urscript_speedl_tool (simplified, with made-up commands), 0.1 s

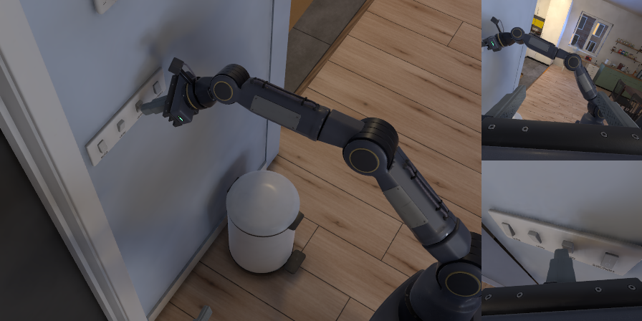R -215 1150 863, -84 53 11, 14 0 99, 0. L -12 1015 325, 45 7 89, 87 -28 -41, 110. Camera 2263, 0 85 53, 100 1 0

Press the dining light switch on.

right: speedl(in_tool([0.013, 0.012, 0.018, 0.00, 0.00, 0.00]), a=5)
right: rq_move(254)
left: speedl(in_tool([0.000, 0.000, 0.000, 0.00, 0.00, 0.00]), a=5)
left: rq_move(0)
